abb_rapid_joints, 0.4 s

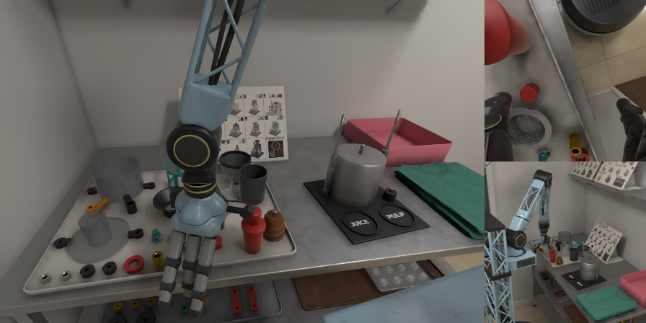R joints -21 38 20 128 -39 19 -76, 450 305 51, 0 0 -100, -87 50 0, 152, tips 0 -93 176, 30 124 158, 0 90 178, -30 124 158. Torso joints 581. Camera 83 333 500, 83 -24 -51, -28 -96 1
MoveAbsJ [-20.9,37.7,19.7,128.4,-38.8,19.3,-76.2], vmax, fine, tool0;
g_MoveTo 152.3;
Set_thumb [0.0,-92.9,175.9];
Set_index [30.3,124.0,157.6];
Set_middle [0.0,90.2,178.2];
Set_ring [-30.3,124.0,157.7];
Set_torso [581.2];

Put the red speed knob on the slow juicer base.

MoveAbsJ [-19.3,36.6,20.9,128.5,-37.7,20.1,-76.8], vmax, fine, tool0;
Set_thumb [0.0,-92.3,176.1];
Set_index [30.3,124.2,157.7];
Set_middle [0.0,90.1,178.2];
Set_ring [-30.3,124.2,157.7];
